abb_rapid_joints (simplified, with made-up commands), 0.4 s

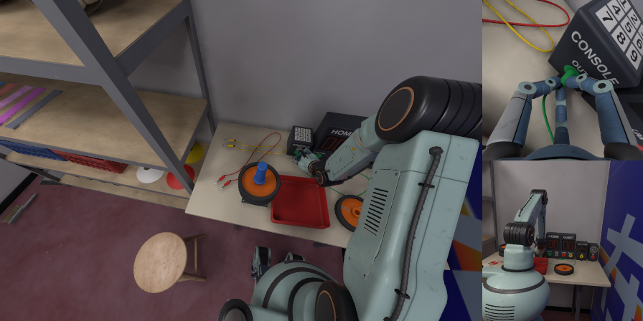R joints 5 42 126 154 45 -89, 521 25 818, 71 24 -67, 35 -94 3, 9, tips 0 -12 147, 12 7 143, -11 2 146. Torso joints 272. Base. Camera 35 224 1506, 51 10 -86, 20 -98 0
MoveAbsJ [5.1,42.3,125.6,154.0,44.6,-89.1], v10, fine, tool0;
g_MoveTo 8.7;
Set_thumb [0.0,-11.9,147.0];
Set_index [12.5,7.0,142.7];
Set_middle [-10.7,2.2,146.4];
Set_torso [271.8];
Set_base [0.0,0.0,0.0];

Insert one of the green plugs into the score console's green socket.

MoveAbsJ [5.1,42.2,126.3,154.7,45.7,-89.7], v10, fine, tool0;
g_MoveTo 6.6;
Set_thumb [0.0,-15.0,145.0];
Set_index [14.5,8.9,144.7];
Set_middle [-11.7,6.0,144.4];
Set_base [0.5,0.0,0.0];
